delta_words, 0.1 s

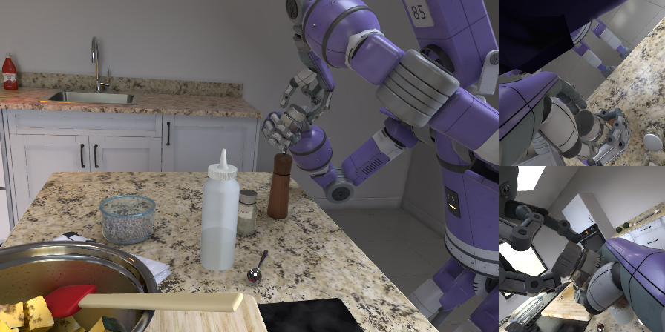R 109 203 860, 26 25 -93, -89 -31 -33, 0, tips 15 40 121, 22 51 122, 4 45 120, -12 49 118. L 122 141 893, -42 88 23, -90 -38 -21, 55, tips 15 -12 124, 24 -81 126, 6 -81 126, -10 -40 66. Camera 1353, 2 30 95, 100 -8 0

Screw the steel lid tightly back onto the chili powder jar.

R right 0 tipaway 0t503529486i499489496m500498499r500498499 L right 0 close 6t500496500i500504500m500504500r500500500
